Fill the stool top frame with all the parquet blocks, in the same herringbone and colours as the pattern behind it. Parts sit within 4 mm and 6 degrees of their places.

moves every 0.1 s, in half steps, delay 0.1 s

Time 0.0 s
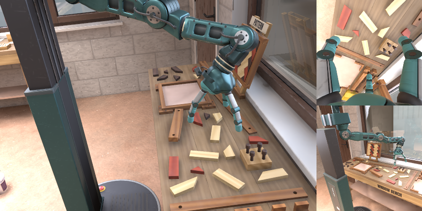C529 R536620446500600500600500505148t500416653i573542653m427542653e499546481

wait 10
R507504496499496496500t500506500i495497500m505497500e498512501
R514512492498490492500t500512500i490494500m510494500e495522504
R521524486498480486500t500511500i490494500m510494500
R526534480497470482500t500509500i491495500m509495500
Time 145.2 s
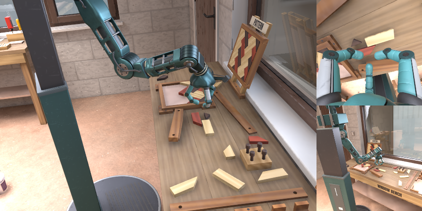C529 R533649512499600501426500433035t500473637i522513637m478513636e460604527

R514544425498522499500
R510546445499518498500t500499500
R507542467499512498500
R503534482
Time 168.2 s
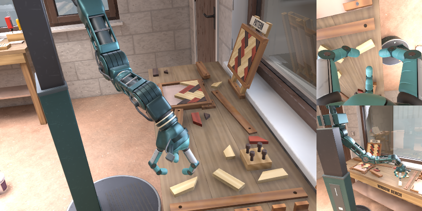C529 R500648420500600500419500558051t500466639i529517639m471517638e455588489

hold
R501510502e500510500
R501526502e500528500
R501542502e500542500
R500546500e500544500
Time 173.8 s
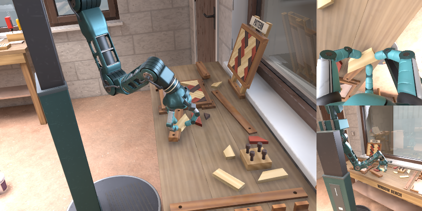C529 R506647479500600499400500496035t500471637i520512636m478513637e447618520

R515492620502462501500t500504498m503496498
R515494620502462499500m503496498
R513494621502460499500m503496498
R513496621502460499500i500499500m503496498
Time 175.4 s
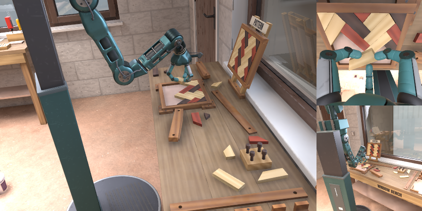C529 R516649580500600499460499408035t500471636i520511635m478513637e451619547

R514528594502470499500i499499500m503497498
R510530572502478499500i499499499m503497498
R508530550502484499500i499500500m503496498
R503524526m503496498
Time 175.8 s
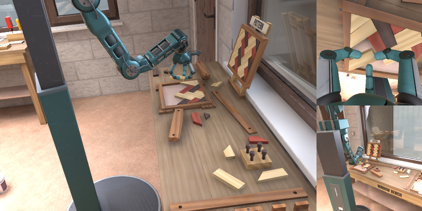C529 R518655598500600499479499402035t500471636i519511635m478513637e457616554

R503516512502496499500m503496498
R501508502m503496498
Rm503496498
Rm503496498
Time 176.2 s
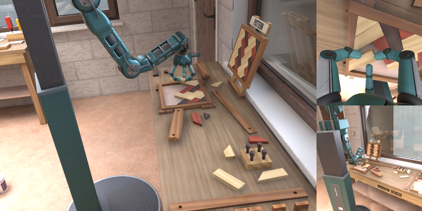C529 R518658600500600500482500402035t500471636i519511636m478513637e458616556

Rm503496498
Rm503496498
Rm503496498
Rm503496498
Rm503496498
Rm503496498
Rm503496498
Rm503496498
Rt500503499m503496498
Rm503496498
Rm503496498
Rm504496497
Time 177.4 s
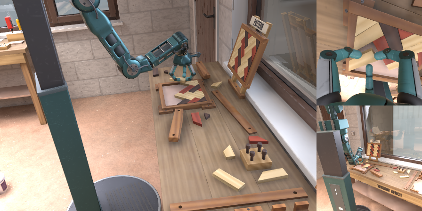C529 R519658600500600500482500402035t500471636i519511636m478513637e457616555

R500502500m504496497
R501506498503500503500m503496497
R503510495505502509500m503496498
R505514495505502511500m503496498
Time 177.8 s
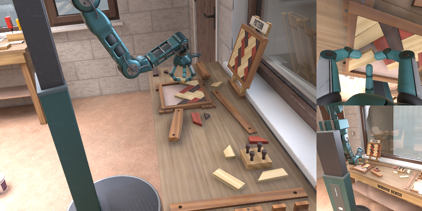C529 R519658600499600501482500402035t500471637i519511636m478513637e458616555

R503518495505502509500m503496498
R501516498502500506500m503496498
R500514500m503496498
R500514500m503496498
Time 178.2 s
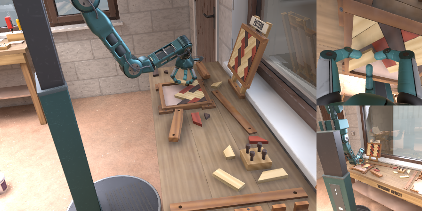C529 R519661599493600503481502402035t500471637i519511636m478513637e460615555

R500516500m503496498
R502514501m503496498
R507510502m503496498
R509504504m503496498
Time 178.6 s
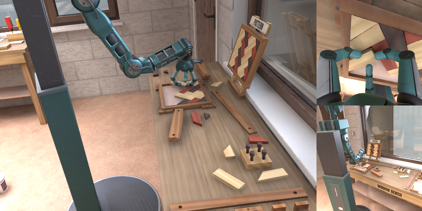C529 R519665599492600503481501402035t500471637i519511636m478513637e460615555

R509500504m503496498
R507500502i499499499m504496498
R504500501m503497498
Rt500501500i500500499m501499500
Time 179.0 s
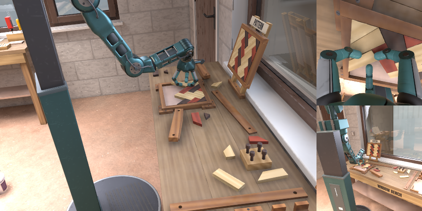C529 R521665600492600503481501402034t500472637i519511636m477513637e461614555

Rt500499500i501500500m500500499
Rt500497501i502501501m499500500
Rt500496500i503502501m499501499
Rt500496500m498501499
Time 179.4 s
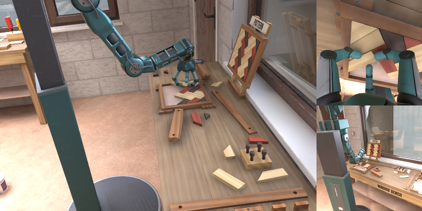C529 R521665600492600503481502402036t500471637i519511635m476514637e461614555

Rt500495501i507504500m495503500
Rt500498501i507504501m496502501
hold
Rt500501500
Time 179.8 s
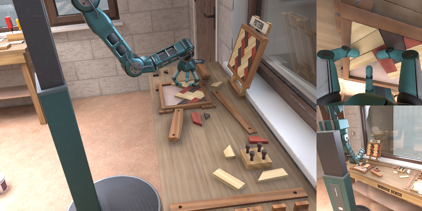C529 R521665600493600503481502402047t500466637i525515636m472516637e461614555

hold
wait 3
R499488502
R495472505502496499500
R486458518502488499500
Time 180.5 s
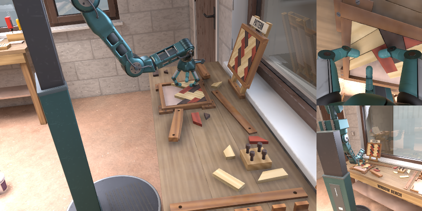C529 R521664600492600503481502402049t500467637i528516637m472516637e461614555

R476450534502478499500t500499501i501501502m499501501
R461450554501466498500
R450454572501454496500
R442464583501446496500
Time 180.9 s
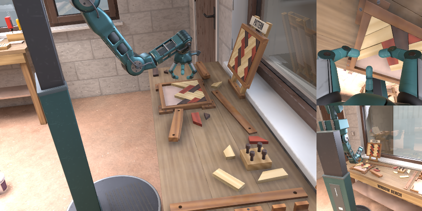C529 R516655607493600503496503400050t500466638i529517638m471517638e462613558

R439474586501444496500
R437484588501444496500
R436492591501442498500
R435500589501442498500
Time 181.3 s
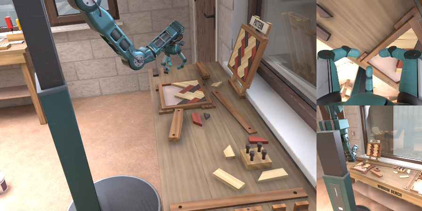C529 R504649624496600501535503406051t500466638i529517638m471517638e462611568

R437506588501442498500
R437516588501444498500
R439524586501446498500
R448532573501452498500
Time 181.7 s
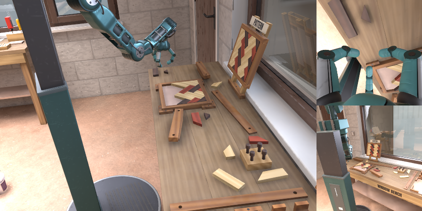C529 R490650643498600500570502429051t500466638i529517639m471517638e461605581

R458538559501460498500
R472540541501474498500
R484538523499484498500
R493528510
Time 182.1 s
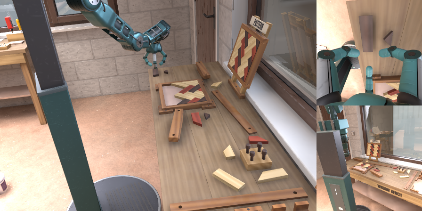C529 R481658656500600500588500452051t500466638i529517639m471517638e460597592

R497516503
R500506500
hold
hold
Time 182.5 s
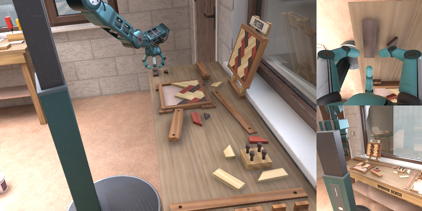C529 R480662657500600500589499455051t500466638i529517639m471517638e461596594

hold
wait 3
R500508500
R500518500
R500526500
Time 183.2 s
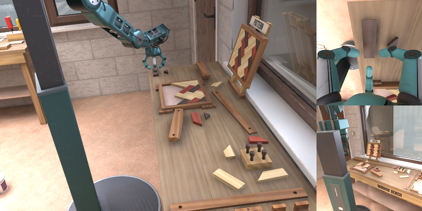C529 R480663657500600500589500455051t500466638i529517639m471517638e461596594

R500530500
R500526500
R502520499502498499500
R502514499
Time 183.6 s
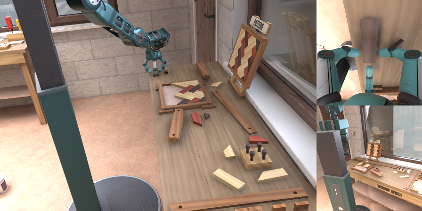C529 R480669657500600500589500455051t500466638i529517639m471517638e461594595

R499508498
hold
hold
hold
Rt500506498i496498498m504498498
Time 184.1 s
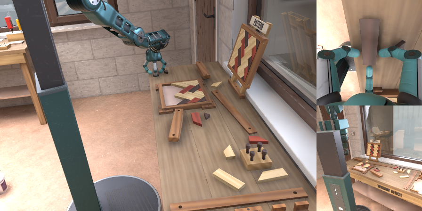C529 R480670657500600500590500456051t500466638i529517639m471517638e462594595

hold
Ri496498498
Ri496498499m504498499
Ri495497500m504497500
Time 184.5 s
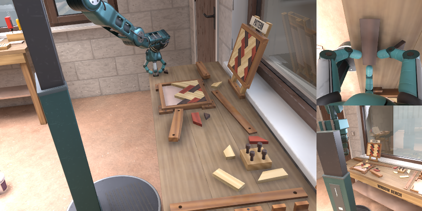C529 R480670657500600500590500456042t500472636i525515637m474515637e462594595

Rt500501500m504497500
Rt500505500i496498500m504498500
R500502500t500501499i499499499m501500499
Rt500503498i496498497m503498498
Ri495497497
